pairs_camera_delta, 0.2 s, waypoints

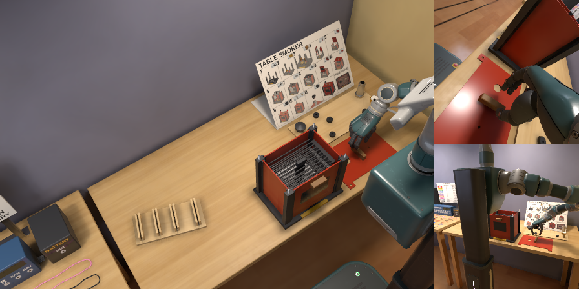R 546 -6 1680, 8 59 80, -83 49 -28, 36, tips 15 21 125, 23 72 125, 7 72 126, -10 40 66, -22 39 59. Base. Camera 1477, -9 -58 -81

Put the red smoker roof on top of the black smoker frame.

position x=+1 y=+5 z=+7 rotation rx=+0.5 ry=+0.8 rz=+0.9 grip=-1 thumb thumb_x=+0 thumb_y=+0 thumb_z=+0 index index_x=+0 index_y=+0 index_z=+0 middle middle_x=+0 middle_y=+0 middle_z=+0 ring ring_x=+0 ring_y=+0 ring_z=+0 little little_x=+0 little_y=+0 little_z=+0 | base forward=+0 left=+0 turn_left=+0.0
